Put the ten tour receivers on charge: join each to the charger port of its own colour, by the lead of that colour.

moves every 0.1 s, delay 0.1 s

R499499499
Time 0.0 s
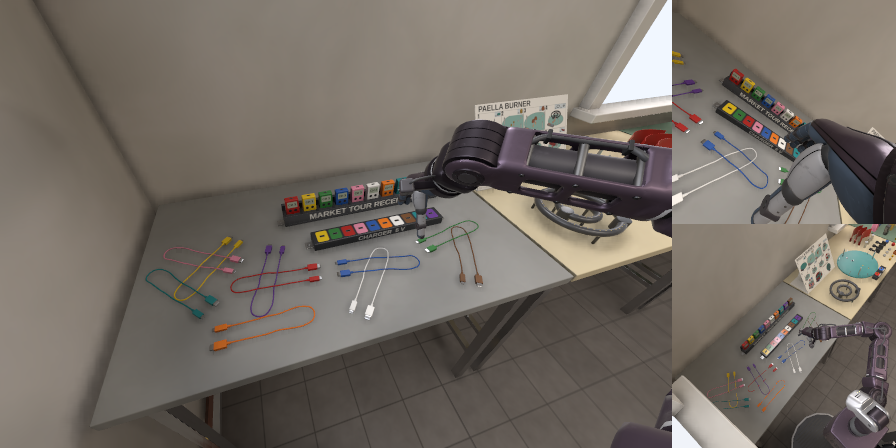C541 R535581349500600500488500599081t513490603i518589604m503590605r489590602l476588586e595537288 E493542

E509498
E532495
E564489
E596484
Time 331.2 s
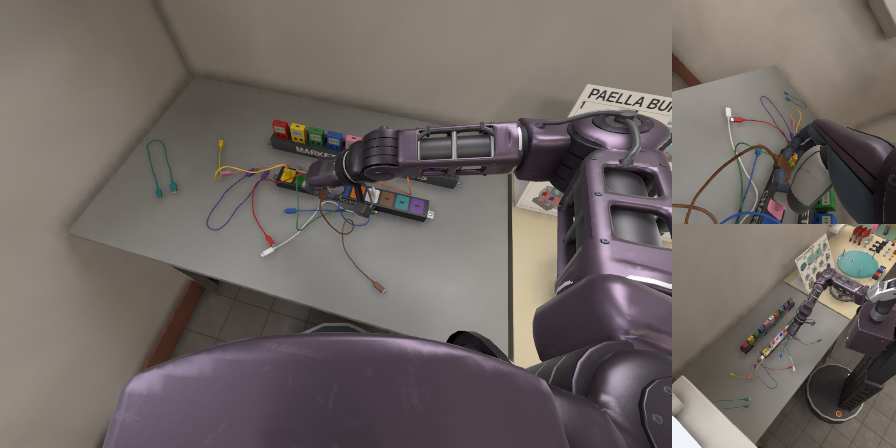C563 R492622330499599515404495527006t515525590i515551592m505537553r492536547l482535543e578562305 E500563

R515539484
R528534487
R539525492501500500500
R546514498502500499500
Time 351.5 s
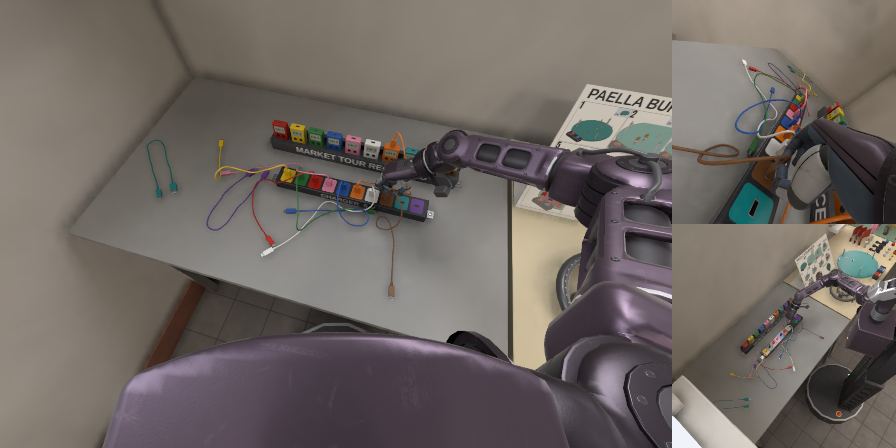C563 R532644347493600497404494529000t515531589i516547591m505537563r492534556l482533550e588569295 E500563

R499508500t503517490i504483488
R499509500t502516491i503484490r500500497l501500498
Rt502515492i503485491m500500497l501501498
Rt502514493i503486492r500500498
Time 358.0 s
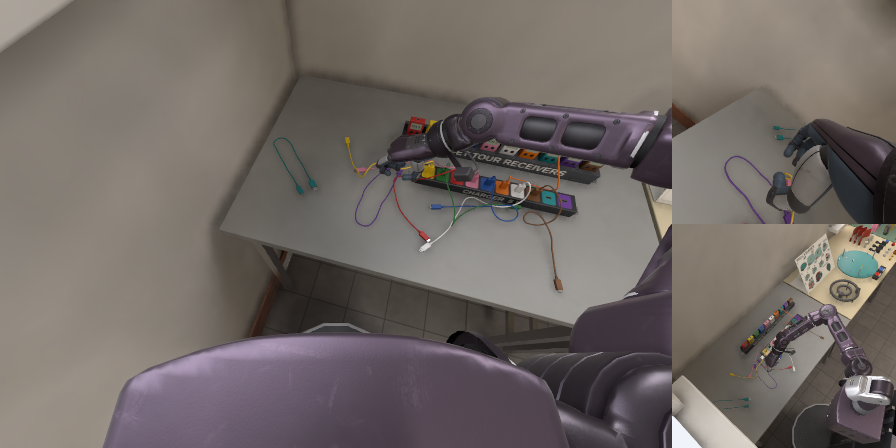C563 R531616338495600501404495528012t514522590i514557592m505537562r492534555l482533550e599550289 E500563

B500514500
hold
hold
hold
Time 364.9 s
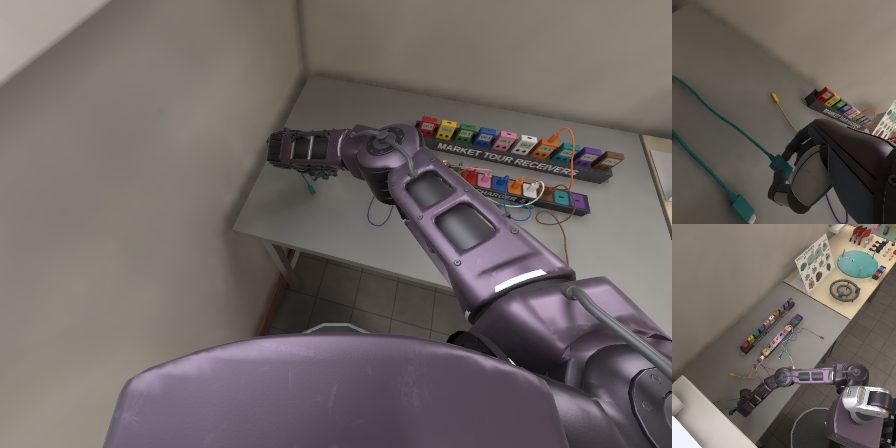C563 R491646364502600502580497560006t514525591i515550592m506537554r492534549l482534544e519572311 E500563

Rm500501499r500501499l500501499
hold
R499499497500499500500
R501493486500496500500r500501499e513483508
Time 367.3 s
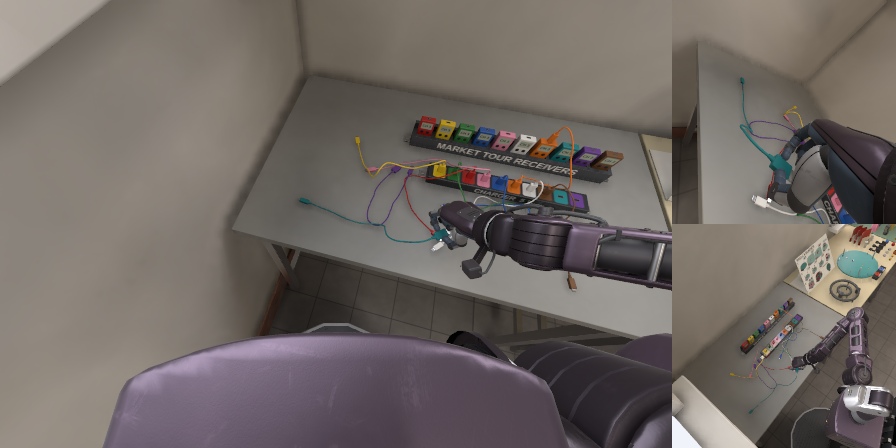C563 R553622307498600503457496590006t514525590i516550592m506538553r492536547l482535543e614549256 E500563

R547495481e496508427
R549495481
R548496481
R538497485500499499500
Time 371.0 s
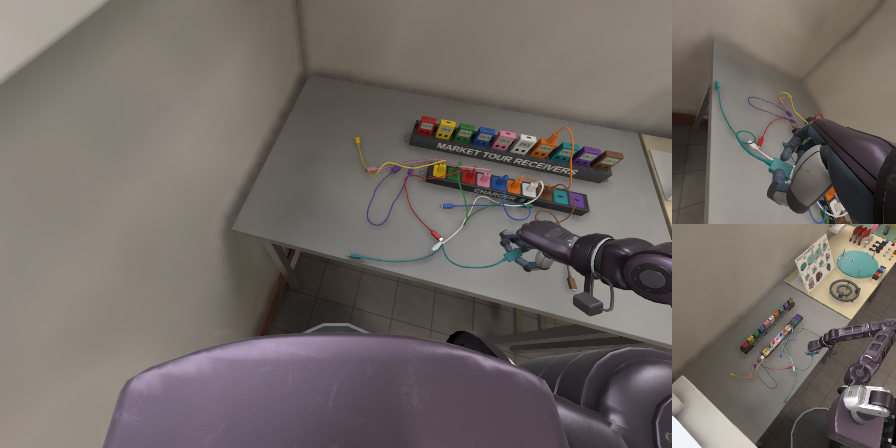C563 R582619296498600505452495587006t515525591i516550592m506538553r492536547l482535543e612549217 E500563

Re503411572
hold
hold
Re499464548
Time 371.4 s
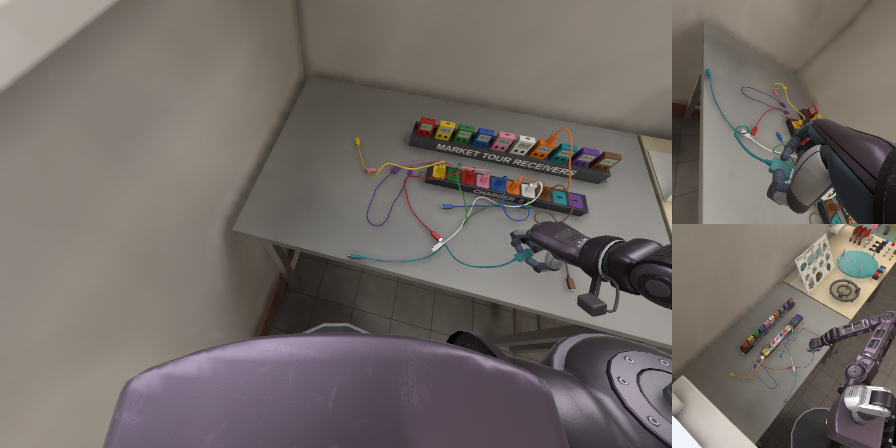C563 R587619296504600506457496590006t515525591i516550592m506538553r492536547l482535543e613536223 E500563

R482506499
R500513502
R519520508
R528528512500498500500e505519517
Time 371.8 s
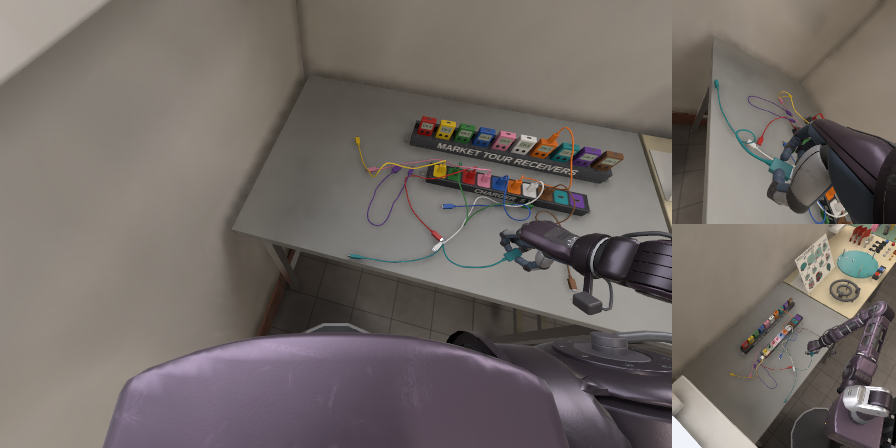C563 R583621296498600505451495587006t515525591i516550592m506538553r492536547l482535543e613527236 E500563

R532532514499496499500e505524520
R532535515499493499500e504528522
R530537514499492499500t501508496i500493497e504536517
R525540510499492499500
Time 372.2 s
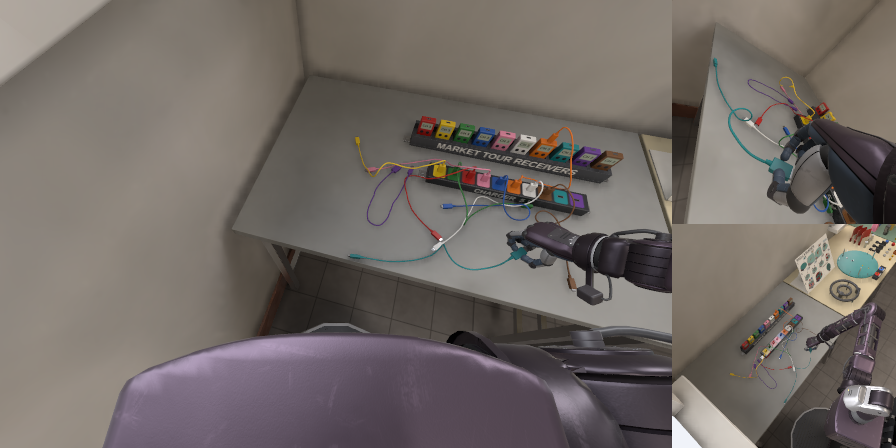C563 R595633302497600504447495584006t515525591i516550592m506538553r492536547l482535543e614536244 E500563

R521541506499493499500
R516540502500495498500
R510534501500497498500
R503524501500498498500
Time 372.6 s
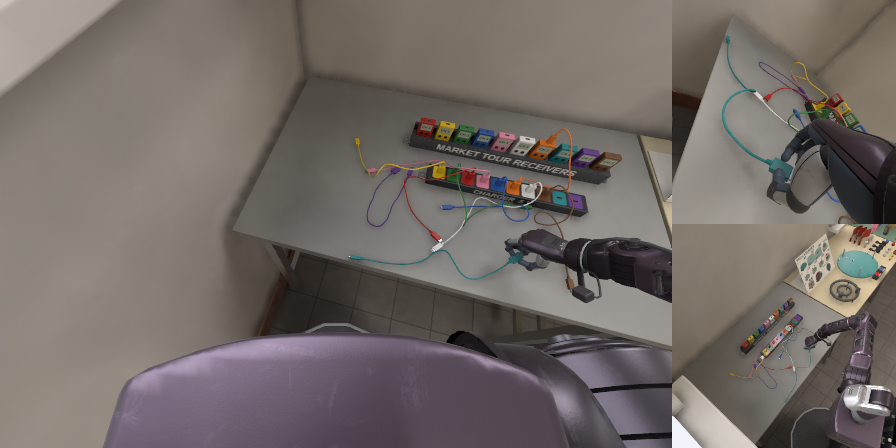C563 R604650304497600502439497579006t516525591i515550592m506538553r492536547l482535543e614558243 E500563

R500515501
R499508501
R499505501
hold
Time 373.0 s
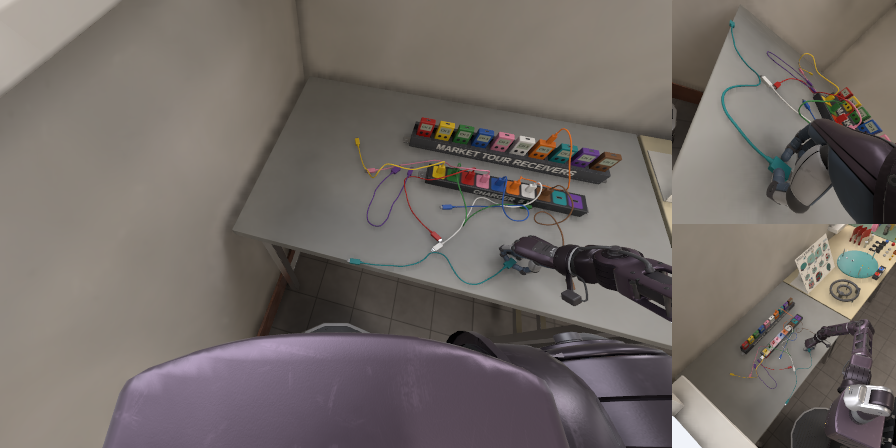C563 R605658305499600502437498578006t516525591i515550592m506538553r492536547l482535543e613567242 E500563

hold
Rt500507497i501494497
Rt500503499i501497499
Rt500499500i500501500
Rt500497500i500503500
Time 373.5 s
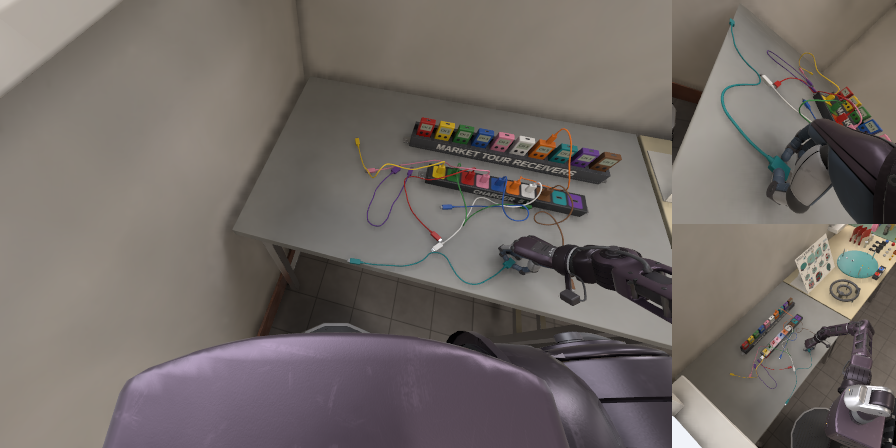C563 R605658305499600502437498578006t516525591i515550592m506538553r492536547l482535543e613567243 E500563

Rt500496500i499504500
hold
Rt499500500i499504500m500499503r500500501l500500501
R499500499i500502500m500499506r500499503l500499503
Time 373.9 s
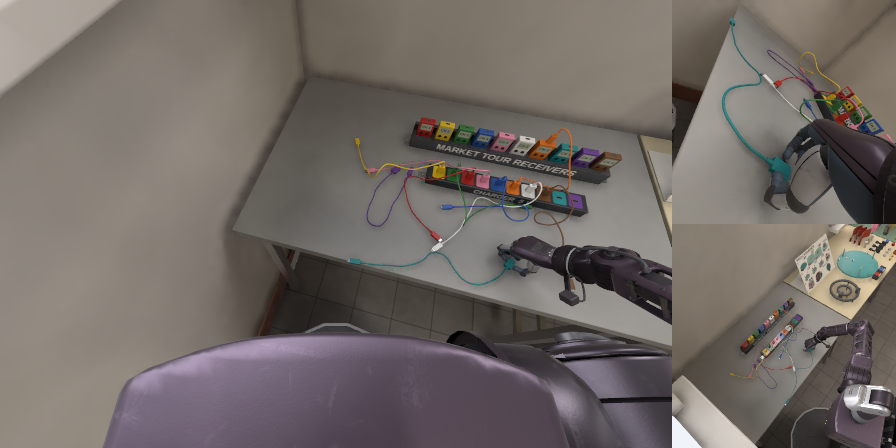C563 R605659305499600502437498578012t516521591i515554592m506538553r492536547l482535543e613568242 E500563

R500501497t499502500m500499506r500498506l501498504
Rm500500505l500498504
Rm500500504l500500503
R499500500r500500503l500500502
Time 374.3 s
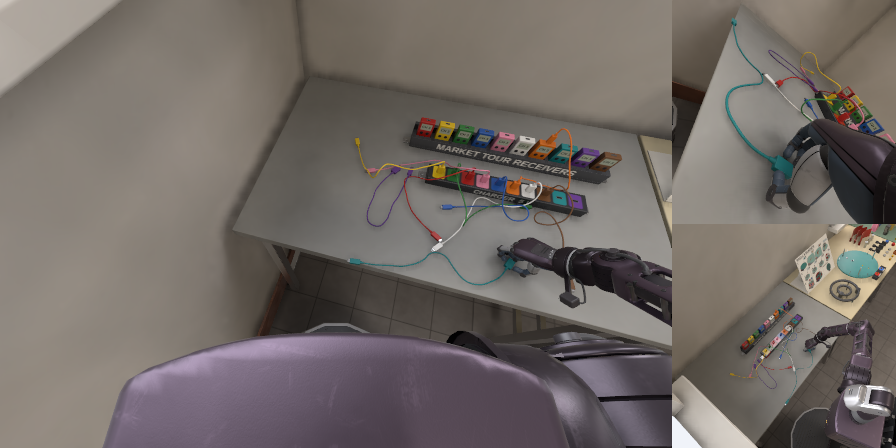C563 R605659304499600502437498578011t515523591i515556592m506536560r492534552l482533547e613568242 E500563

Rr500500502
Rr500500502l500500501
Rl500500501
hold
R500499500
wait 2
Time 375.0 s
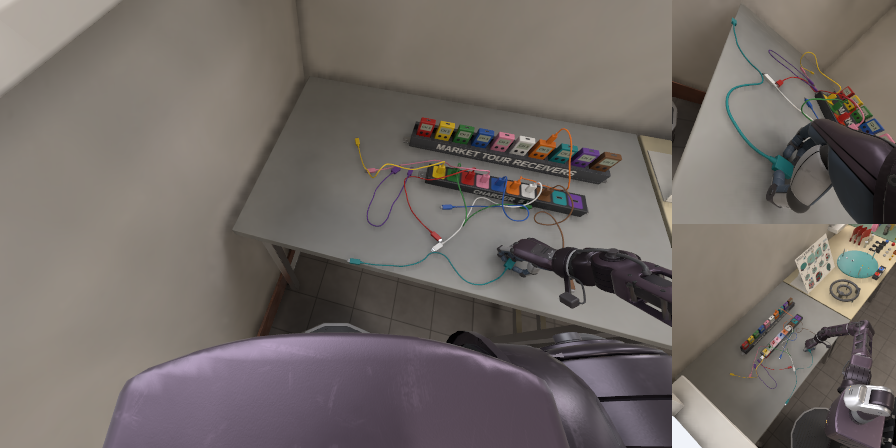C563 R605659304499600502437498578010t515523591i515556592m506536562r492534555l482533549e613568242 E500563

R499499500
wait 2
Rt500505500i501495500
hold
R499499500i500495500
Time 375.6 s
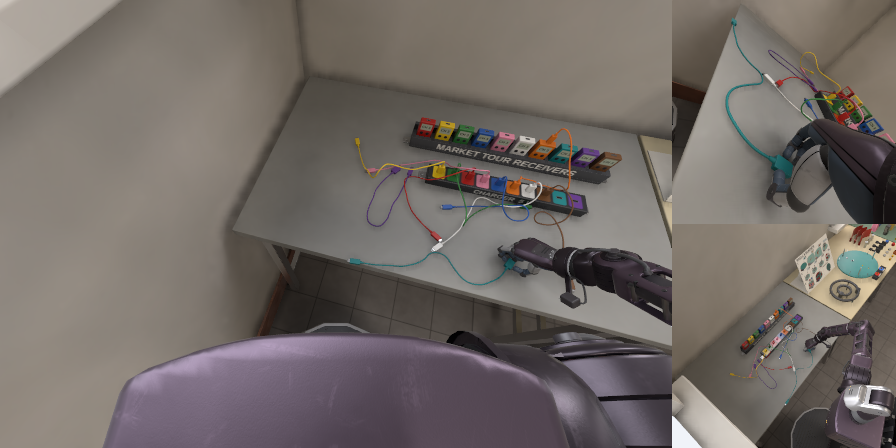C563 R605659304499600502437498578007t515525591i515553592m506536562r492534555l482533549e613568242 E500563

Rt500499499i500499499
Rt500502498i500496498m500500499r500500499
Rt500505497i501494496m500500497r500500497l501500498
hold
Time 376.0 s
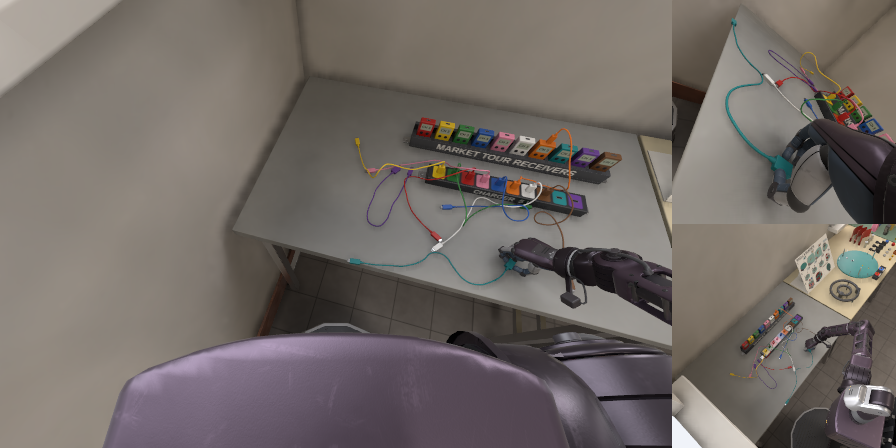C563 R605659304499600502437498578006t515525590i515552592m506536561r492534555l482533549e613567242 E500563

R499498500t500507498i501493497m500500497
R499495500m500500497r500500498l500500498
R499488500r500500498
R499480499t501507497m500500497r500500498l500500498
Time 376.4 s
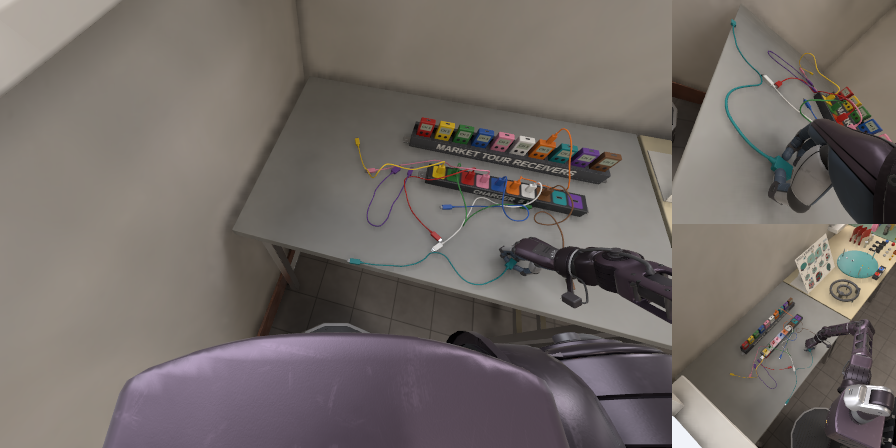C563 R605658304499600502437498578005t514526591i515551592m506537557r492534552l482533547e613567242 E500563

R498470494
R495465489500499501500m500500498r500500498l501501498
R492462484
R493463482500500500500m500501498r500501498l500501498
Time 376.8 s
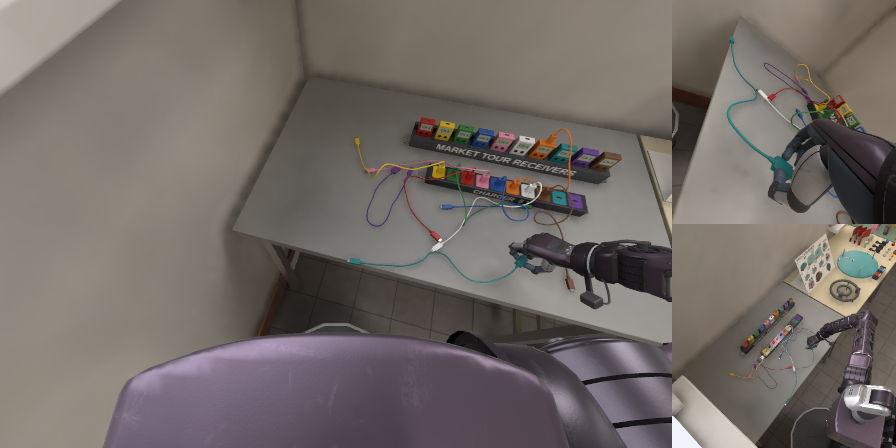C563 R604646301498600502436497577005t515526591i515551592m506537555r492533550l482534545e615552245 E500563

R497473487
R499489493500501500500
hold
Rr499501499l500501499
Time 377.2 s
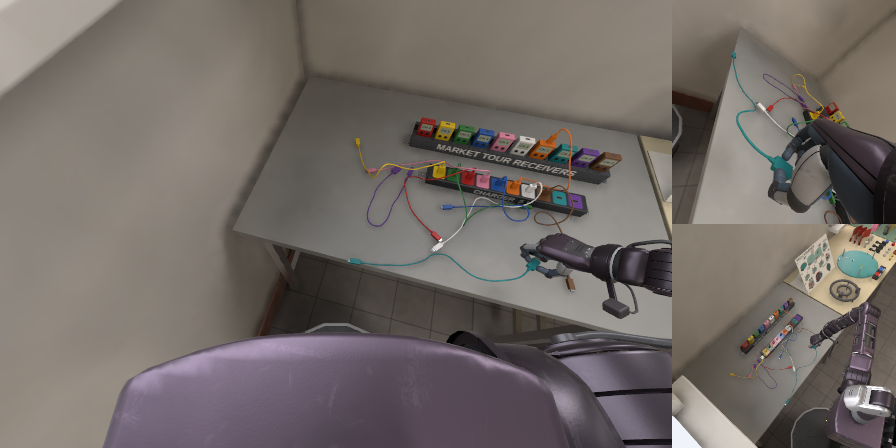C563 R603638297499600502437497578006t515526591i515551592m506538553r492534548l482534543e614536248 E500563

hold
hold
R500510506
R501526513
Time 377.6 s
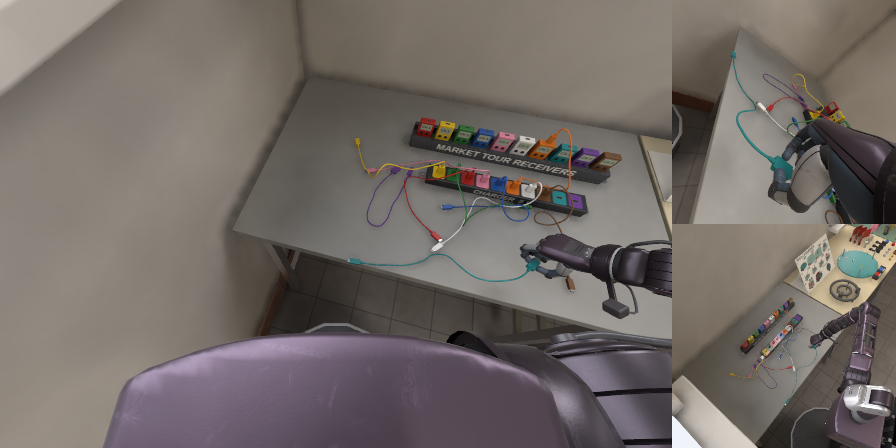C563 R603638297499600502437497578006t515526591i515551592m506538553r491535547l482535542e614537248 E500563

R503533515e504547494
R504530513500500500500e501551485
R503526511e498552479
R502523508e495547482
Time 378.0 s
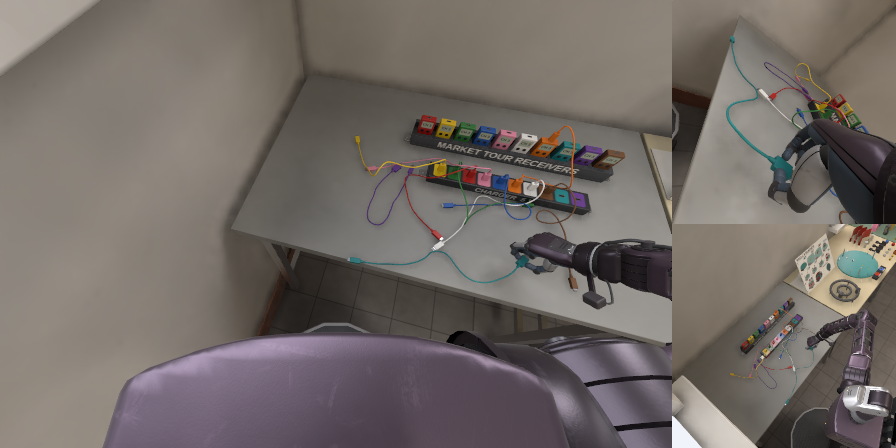C563 R604648302498600502437497577006t515526591i515551592m506538553r491535547l482535542e615550245 E500563

R502523503e494538490
R499516503e495525496
R499510501
hold
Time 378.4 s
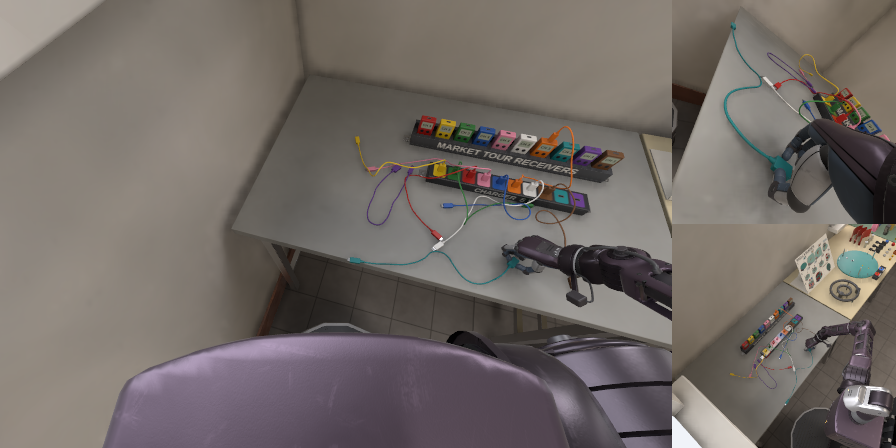C563 R605656304498600502437497578006t515526591i515551592m506538553r491535547l482535542e613566241 E500563

R499501500
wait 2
Rt501505498i501496498r500501500
Rt500501500i500499500r500501500
Rt500498500i500502500r500499500
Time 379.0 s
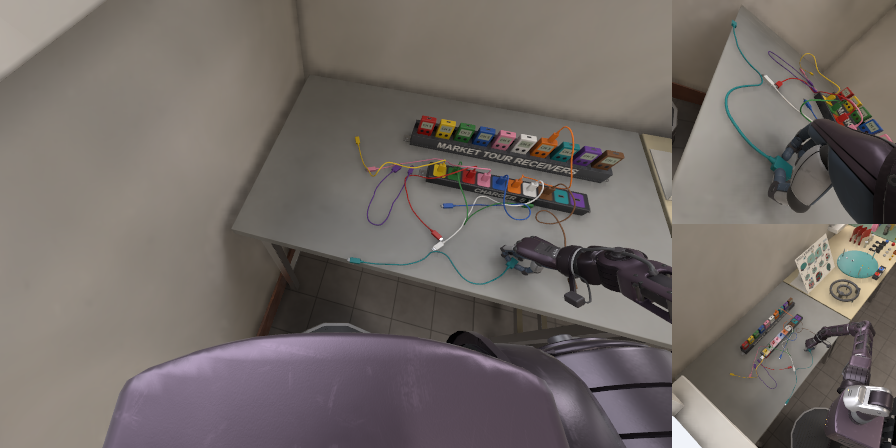C563 R605657304498600502437497577006t515526591i515551592m506538553r491536547l482535542e613567241 E500563

Rt499496500i499504500r500499500
hold
Rt500499500m500500502r500500501l500500501
Ri500501500m500499505r500498502l501498502
